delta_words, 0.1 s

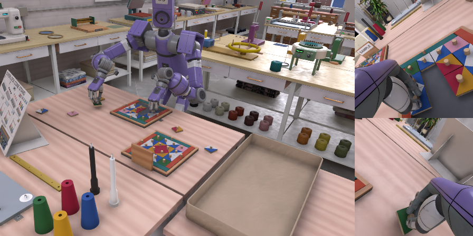R -421 733 1565, -1 100 0, -45 0 -89, 6, tips 15 34 124, 24 54 125, 7 56 125, -10 41 65. L -86 744 1507, 3 100 2, 45 -3 89, 6, tips 15 -35 125, 24 -55 126, 6 -56 125, -10 -40 65. Base. Camera 777, 3 46 89, 100 -7 0

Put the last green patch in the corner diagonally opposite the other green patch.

R right 18 up 21 away 4 ccw 2 close 2t500501499i500499500m500500500r500500500 L up 1 open 5t500502500i500497500m500497500r500500500
